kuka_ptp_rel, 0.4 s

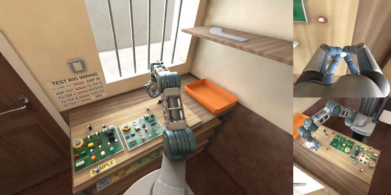R joints 43 -24 46 63 0 71 21, 656 -270 81, 1 0 -100, 77 -64 1, 13, tips 0 -12 156, 17 0 156, 0 19 157, -14 0 156. Torso joints 573. Base. Camera 16 124 714, 67 -35 -65, -46 -89 0

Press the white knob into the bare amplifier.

PTP_REL {A1 9.78, A2 -17.88, A3 -21.66, A4 33.67, A5 0.20, A6 -11.74, A7 9.50}
GRIP(0.0)
